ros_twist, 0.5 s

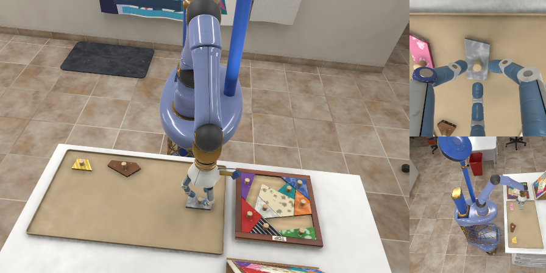R 492 76 966, 0 0 -100, 87 -49 0, 36, tips 0 -26 147, 23 13 146, -23 13 147. Base. Camera 1047 68 1788, -70 0 -72, -8 99 7

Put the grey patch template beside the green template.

twist: {linear: {x: -0.002, y: -0.003, z: -0.042}, angular: {x: 0.00, y: -0.01, z: -0.01}}
gripper: {position: 0.024}
thumb: {thumb_x: 0.000, thumb_y: 0.016, thumb_z: 0.002}
index: {index_x: -0.008, index_y: -0.003, index_z: 0.000}
middle: {middle_x: 0.011, middle_y: -0.006, middle_z: 0.001}
cmd_vel: {linear: {x: 0.000, y: 0.000}, angular: {z: 0.000}}
